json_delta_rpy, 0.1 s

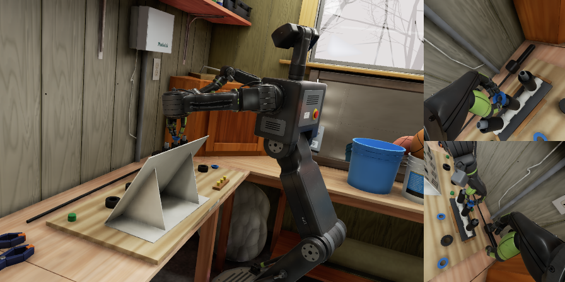R 515 -45 331, 0 0 -100, 55 84 1, 35, tips 15 22 124, 24 72 126, 6 72 126, -10 40 66, -22 39 60. L 508 156 213, 0 0 -100, -100 0 0, 19, tips 15 -30 124, 24 -63 126, 6 -64 125, -10 -40 66, -21 -39 59. Base. Camera -572 1315 584, 58 -78 -24, -78 -62 12

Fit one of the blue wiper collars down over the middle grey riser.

{"left": {"position": {"x": -0.1, "y": -0.1, "z": -1.6}, "grip": 0.16}}
